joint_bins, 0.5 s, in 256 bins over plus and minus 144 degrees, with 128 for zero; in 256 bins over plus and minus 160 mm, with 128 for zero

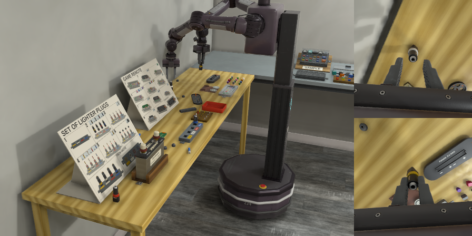R joints 108 28 -122 101 -64 11 17, 477 -130 948, 0 0 -100, -59 -81 0, 17. L joints 96 8 -128 58 -60 23 79, 604 106 894, 0 0 -100, -91 -42 0, 36. Torso joints 779. Base. Camera -359 2368 1661, 35 -85 -40, -93 -38 1

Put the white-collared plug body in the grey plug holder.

128 128 128 128 128 128 128 28 128 127 128 127 128 128 128 84 128 128 128 128
